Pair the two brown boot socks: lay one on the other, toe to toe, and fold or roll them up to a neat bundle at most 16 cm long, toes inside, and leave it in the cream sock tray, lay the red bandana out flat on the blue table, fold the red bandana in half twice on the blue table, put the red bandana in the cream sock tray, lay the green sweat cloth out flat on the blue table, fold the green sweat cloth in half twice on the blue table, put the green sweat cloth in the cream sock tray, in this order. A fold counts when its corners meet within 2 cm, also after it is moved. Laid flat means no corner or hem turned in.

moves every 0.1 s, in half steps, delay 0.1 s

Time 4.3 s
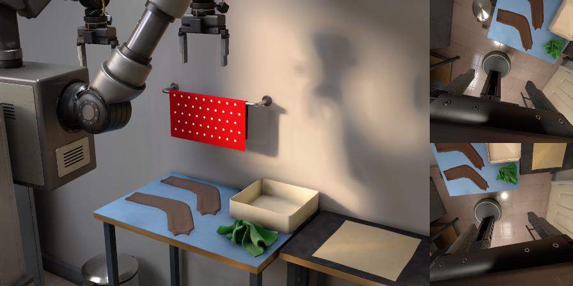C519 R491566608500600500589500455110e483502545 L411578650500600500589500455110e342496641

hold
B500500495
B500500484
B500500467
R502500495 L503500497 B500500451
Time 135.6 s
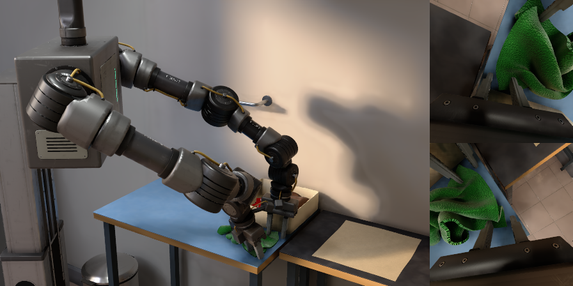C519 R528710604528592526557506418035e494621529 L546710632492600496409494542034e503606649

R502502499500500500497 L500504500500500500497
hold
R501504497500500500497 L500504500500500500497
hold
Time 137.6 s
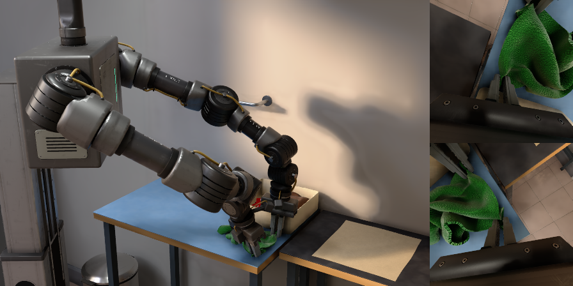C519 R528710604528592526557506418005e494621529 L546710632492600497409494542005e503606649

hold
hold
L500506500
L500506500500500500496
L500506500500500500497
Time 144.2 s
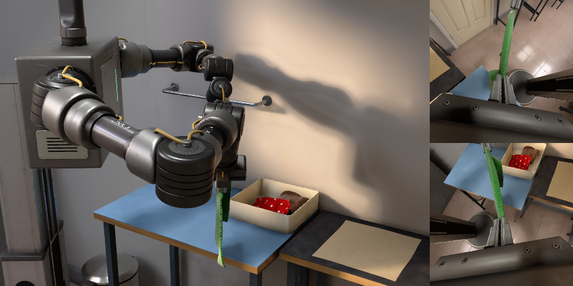C519 R502638563500578562600500500002e484585461 L501638615500579438400500500003e486579717

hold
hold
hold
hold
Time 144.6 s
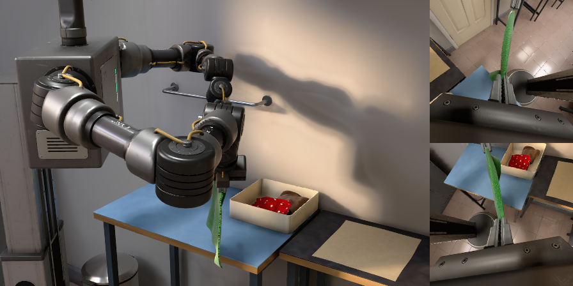C519 R502638563500579562600500500002e484585461 L501638615500579438400500500003e486579717

B500500502
B500500509
B500500519
B500500530
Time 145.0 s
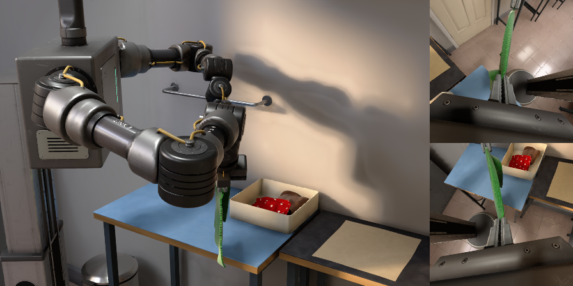C519 R502638564499578562600500501002e485585462 L501638616501579438400500499003e485579717

B500500540
L500502506 B500500549
R501500502 L500502506 B500500557
B500500564
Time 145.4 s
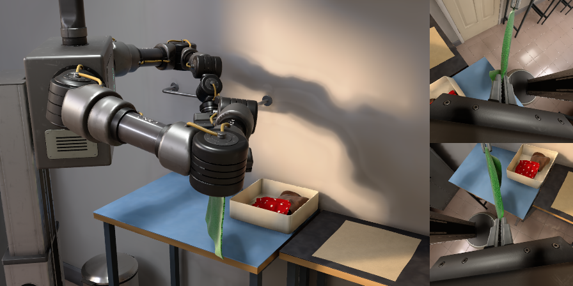C519 R504638577491579561599500513002e498585472 L497638629508579439401500486003e470579726

L500502504 B500500571
R500502500 B500500575
B500500580
R498500501 B500500581
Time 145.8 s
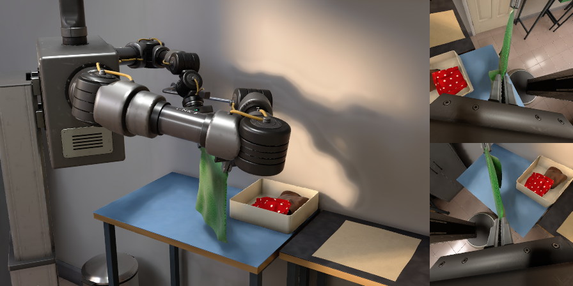C519 R505639600479579558594500534002e520585495 L487639649521579442406500466003e441579738

L499500503 B500500584
B500500584
B500500583
B500500581
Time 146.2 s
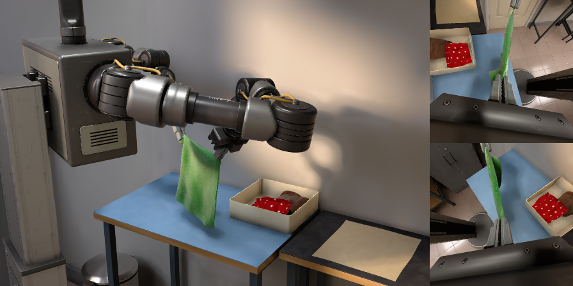C519 R499639626466579551583501555002e539585527 L469639669534579449417500445003e404579744

B500500576
B500500570
B500500564
B500500557
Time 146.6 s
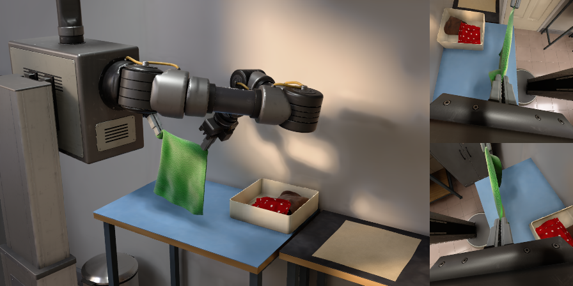C519 R488639647455579542569501572002e549585560 L450639683544579457431500428003e369579742

B500500549
L502500499 B500500540
R503500497 B500500531
B500500520
